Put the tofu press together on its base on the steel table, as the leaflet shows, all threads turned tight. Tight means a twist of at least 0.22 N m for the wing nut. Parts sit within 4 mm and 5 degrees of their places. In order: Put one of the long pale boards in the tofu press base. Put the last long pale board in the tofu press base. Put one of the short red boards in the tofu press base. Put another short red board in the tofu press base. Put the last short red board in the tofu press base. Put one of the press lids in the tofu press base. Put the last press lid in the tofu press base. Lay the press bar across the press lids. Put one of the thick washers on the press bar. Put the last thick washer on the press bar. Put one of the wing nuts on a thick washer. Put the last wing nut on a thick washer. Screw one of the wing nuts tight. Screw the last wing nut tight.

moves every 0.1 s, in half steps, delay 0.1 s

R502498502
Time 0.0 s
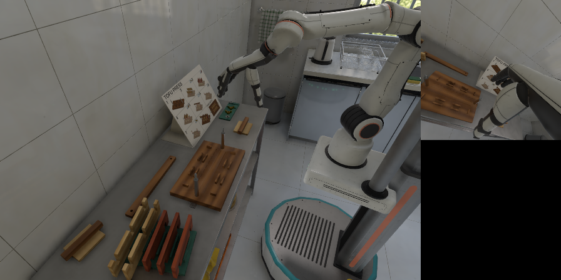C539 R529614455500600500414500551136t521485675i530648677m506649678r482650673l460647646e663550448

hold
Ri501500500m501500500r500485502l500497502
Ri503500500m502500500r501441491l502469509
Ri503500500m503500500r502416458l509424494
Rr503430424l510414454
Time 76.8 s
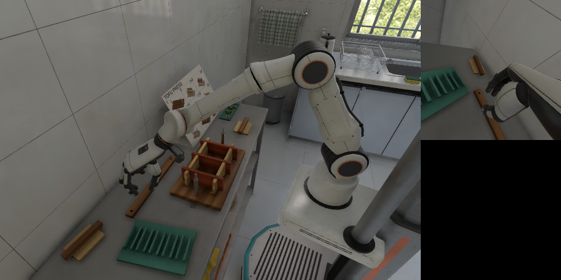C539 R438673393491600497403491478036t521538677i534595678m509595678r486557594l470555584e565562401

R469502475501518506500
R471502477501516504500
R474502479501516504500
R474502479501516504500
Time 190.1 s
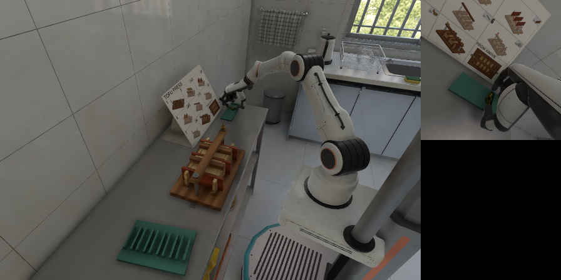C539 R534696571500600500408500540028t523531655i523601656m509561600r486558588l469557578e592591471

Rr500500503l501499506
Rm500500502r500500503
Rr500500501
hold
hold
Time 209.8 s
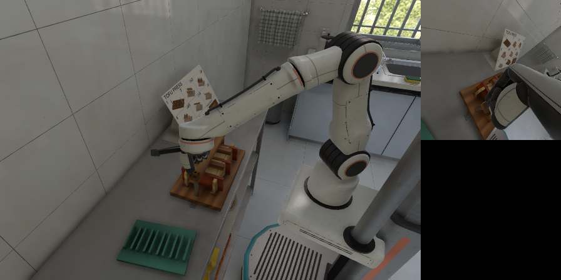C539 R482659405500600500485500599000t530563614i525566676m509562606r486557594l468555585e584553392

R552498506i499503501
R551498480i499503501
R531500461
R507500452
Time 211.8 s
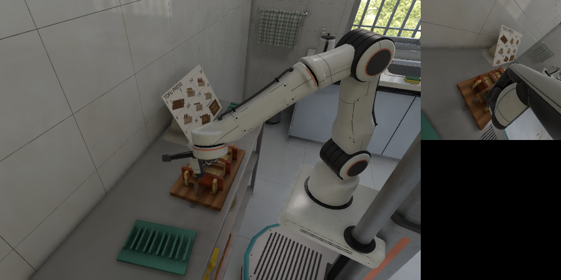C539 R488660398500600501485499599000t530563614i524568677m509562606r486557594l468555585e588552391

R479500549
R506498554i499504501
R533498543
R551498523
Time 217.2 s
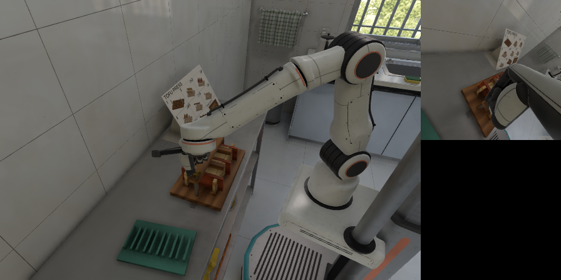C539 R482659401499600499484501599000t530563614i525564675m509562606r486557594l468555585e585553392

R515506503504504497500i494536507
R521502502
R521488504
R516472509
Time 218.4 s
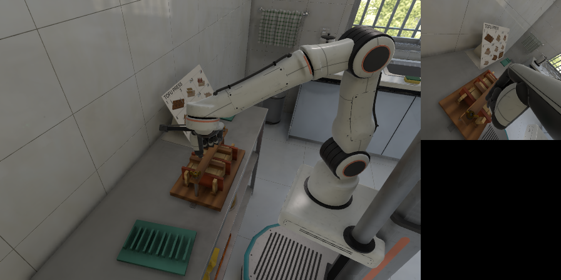C539 R493651418500600500507500600000t530563614i524568677m509562606r486557594l468555585e592551396

R547494595502534500500
R546494593502534500500
R547494595502534498500
R547494595504532497500
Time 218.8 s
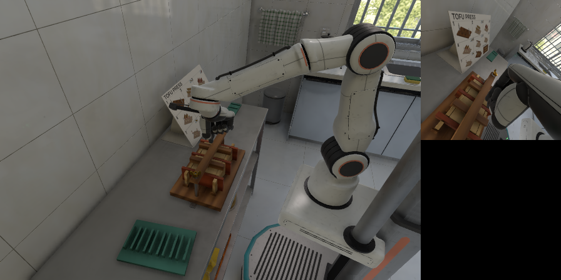C539 R503650438499600499532501595000t530563614i524568677m509562606r486557594l468555585e594550399

R547494597504534497500
R544494593502534500500
R540494584502530500500
R536496573504526497500
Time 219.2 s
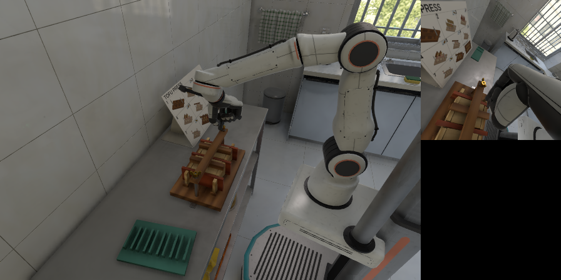C539 R512649459500600499555501584000t530563614i524568677m509562606r486557594l468555585e593551403

R526506552504518497500
R514518530504510499500
R509520513
hold
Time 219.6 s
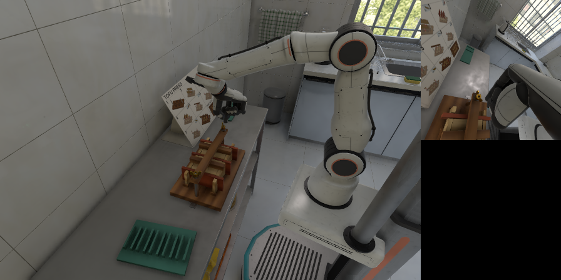C539 R517651470500600500566500575000t530563614i524568677m509562606r486557594l468555585e590552406

hold
R500498500500500500500
hold
R498500502
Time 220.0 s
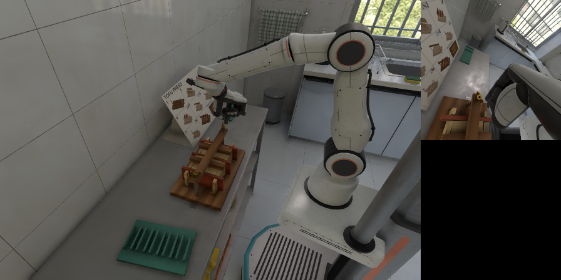C539 R518652471500600501566499575000t530563614i524568677m509562606r486557594l468555585e589552407

R487502505
R473506507
R469512506
R474518505498500502500
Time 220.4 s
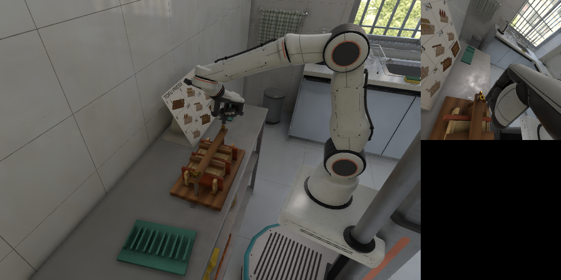C539 R514653472501600500566499575000t530563614i524568677m509562606r486557594l468555585e586553408

R486524503
R497526505
R500518522
R506506542
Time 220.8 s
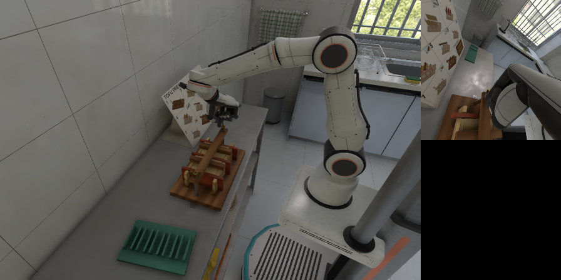C539 R510658473500600500566500575000t530563614i524568677m509562606r486557594l468555585e581555410

R522500543
R540498529
R551498502i499504502
R548498477
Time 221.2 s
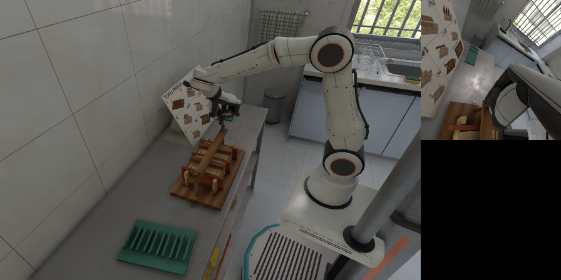C539 R514659481500600499566501575000t530563614i525566676m509562606r486557594l468555585e582555412

R528498456
R504500448i500500501
R477500455i500498499
R458500473500500498500
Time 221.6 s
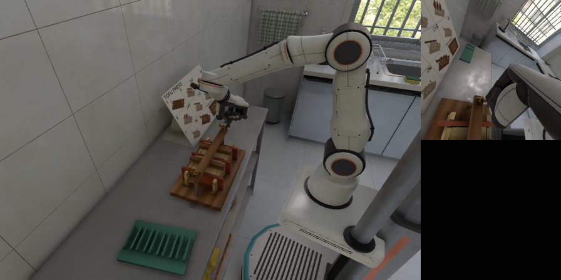C539 R520659473499600500566501575000t530563614i524572678m509562606r486557594l468555585e589552408

R451500501i501494498
R456500525i500499500
R478500545i500501500
R504500552
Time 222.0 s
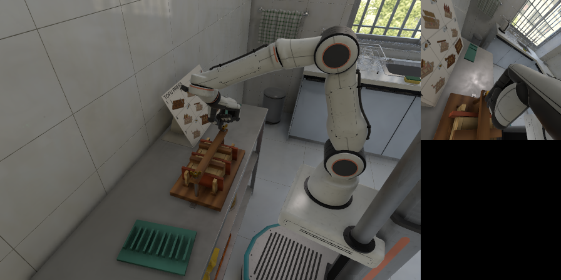C539 R511659472500600500567500575000t530562614i525565676m509562606r486557594l468555585e581555410

R531498543i500502501
R547498524i499504502
R552498496
R545498471
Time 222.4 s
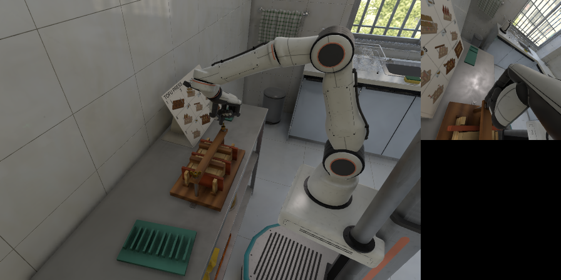C539 R515659480500600499566500575000t530563614i525565676m509562606r486557594l468555585e583554412

R524498453i499503501
R499500449
R472500460i500501500
R455500478
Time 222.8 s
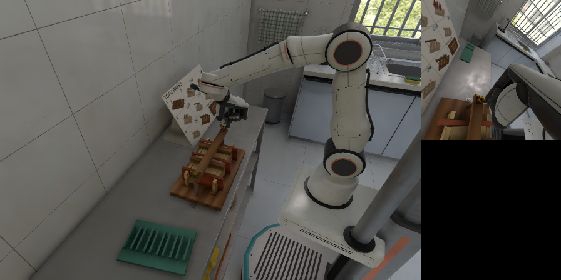C539 R520659473499600500566500575000t530563614i524570678m509562606r486557594l468555585e589552408

R452500507i500497499
R461500532i500501500
R483500548i500502501
R508500551
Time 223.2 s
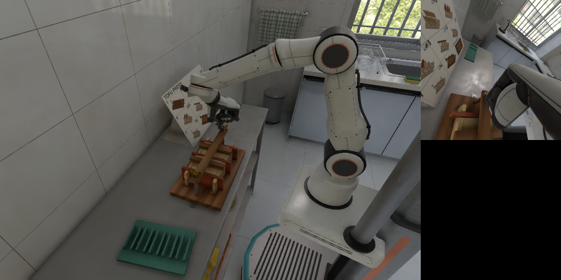C539 R511659473500600500567500575000t530563614i525566676m509562606r486557594l468555585e581555410

R534498540
R550498519i499505502
R551498490
R542498466i499505501
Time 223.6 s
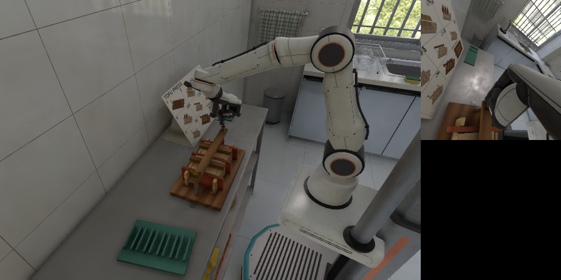C539 R515659481500600499566500575000t530562614i525566676m509562606r486557594l468555585e583554412

R517498450i499503501
R492500449i499503501
R467500464i499504501
R453500487i500498499
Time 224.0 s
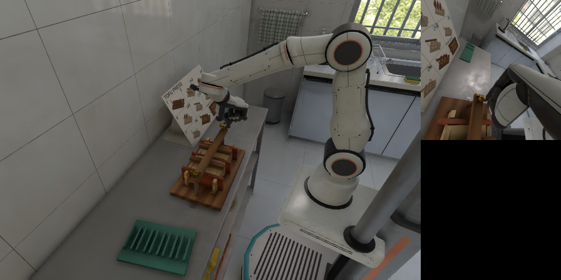C539 R519659472499600501566500575000t530563614i523574679m509562606r486557594l468555585e588552407

R452500513i500495499
R462502538i501494498
R488502553i500497499
R516500552i500499500
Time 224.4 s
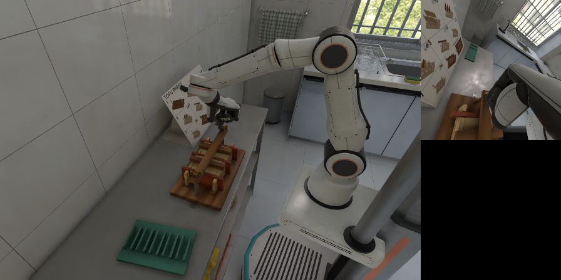C539 R510660473501600500567500575000t530563614i524568677m509562606r486557594l468555585e580555410

R539498535
R551498513
R550496484i499503501
R538498462i499504501
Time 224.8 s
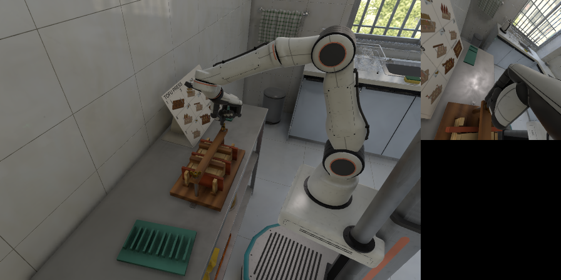C539 R516660480500600499566500575000t530563614i525565676m509562606r486557594l468555585e583554411

R511498449
R485500452
R462500471i499503501
R452500495
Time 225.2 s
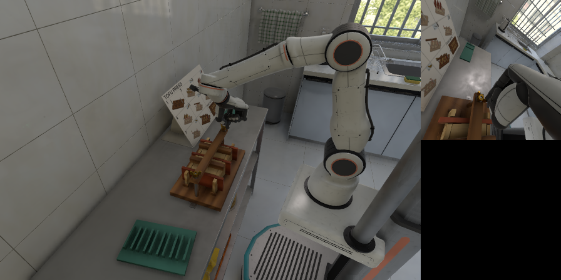C539 R519660471499600501566500575000t530563614i524567677m509562606r486557594l468555585e588552407

R459500522i499502501
R472500536i500499500
R487500529
hold
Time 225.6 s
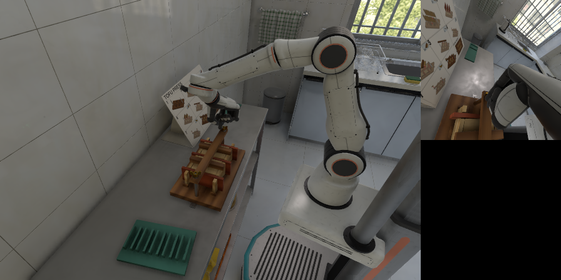C539 R511660473500600500567500575000t530563614i524568677m509562606r486557594l468555585e580555410

hold
hold
hold
R502498502i499503501
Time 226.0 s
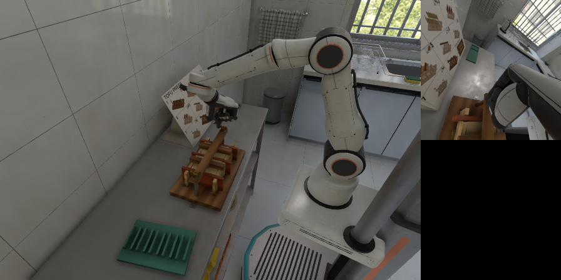C539 R510660475500600500566500575000t530563614i525566676m509562606r486557594l468555585e580555411

R503498506i499504501
R504498509
R506498511
R507498513i499505502
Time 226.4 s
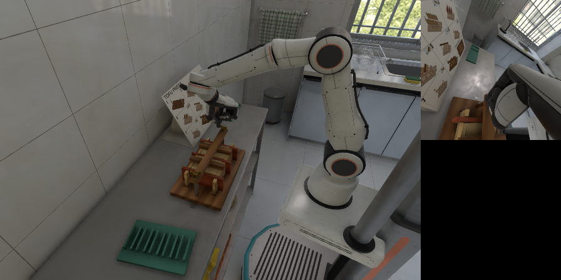C539 R510660476500600500566500575000t530562614i525566676m509562606r486557594l468555585e580555411

R509498513
R508498511i499506502
R510498508
R512498508
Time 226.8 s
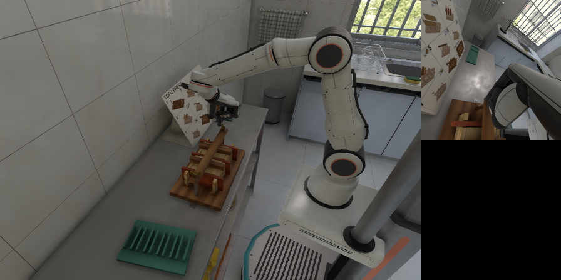C539 R511660478500600500566500575000t530563614i525567677m509562606r486557594l468555585e580555412

R514500508i499505502
R514500508
R515500505
R517498503
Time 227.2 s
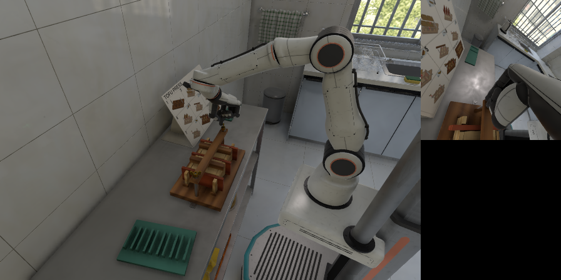C539 R513660480500600500566500575000t530563614i524568677m509562606r486557594l468555585e581555412

R516498501
R516498499i499506502
R518498497
R518500497
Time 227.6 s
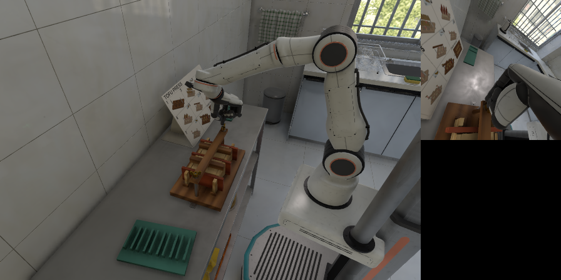C539 R515660480500600500566500575000t530563614i525566676m509562606r486557594l468555585e583554411

R517500495i498508503
R519498492
R519500490i498509503
R520500488i498510503
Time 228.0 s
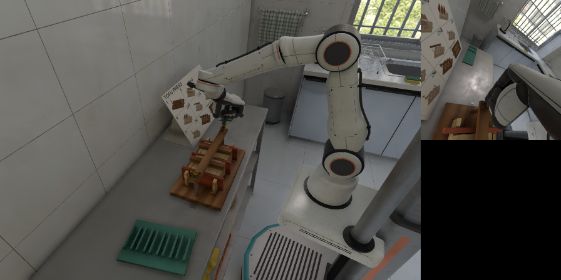C539 R517660480499600500566500575000t530563614i525565676m509562606r486557594l468555585e585554411

R520500486i498511503
R502498500500500500500i498510503
Ri498508503
Ri499504501
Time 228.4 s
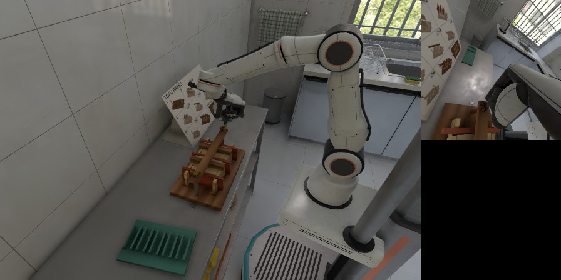C539 R518660480499600501566500575000t530563614i524573678m509562606r486557594l468555585e586553410

Ri500497499
Ri501496499
Ri500497499
Ri500497499
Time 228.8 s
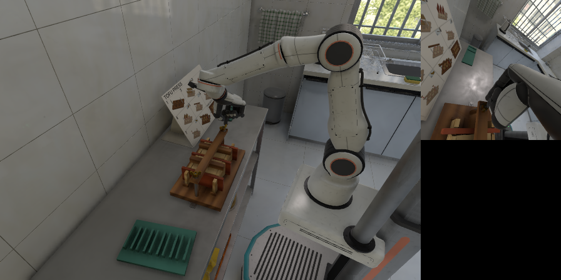C539 R518660480499600501566500575000t530563614i524571678m509562606r486557594l468555585e586553410

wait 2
Ri501496499
Ri501496499
Ri501496499
Ri500497499
